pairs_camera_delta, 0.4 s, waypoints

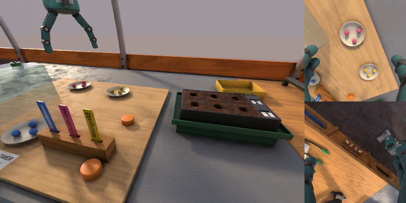R 516 80 -179, 0 88 48, -89 22 -40, 126, tips 0 -75 146, 12 74 147, -12 74 147. L -256 -181 442, 0 88 48, 72 -34 61, 123, tips 0 71 146, 12 -69 147, -12 -69 146. Base. Head 18 29. Camera 208, 0 -88 -48

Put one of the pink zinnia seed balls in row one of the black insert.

R: position x=+0 y=+0 z=+0 thumb thumb_x=+0 thumb_y=+0 thumb_z=+0 index index_x=+0 index_y=+0 index_z=+0 middle middle_x=+0 middle_y=+0 middle_z=+0 | L: position x=+0 y=+5 z=+3 rotation rx=+0.1 ry=-0.1 rz=+0.1 grip=-1 thumb thumb_x=+0 thumb_y=+0 thumb_z=+0 index index_x=+0 index_y=+1 index_z=+0 middle middle_x=+0 middle_y=+0 middle_z=+0 | base forward=+0 left=+0 turn_left=+0.0 | head pan=-0.1 tilt=-0.1
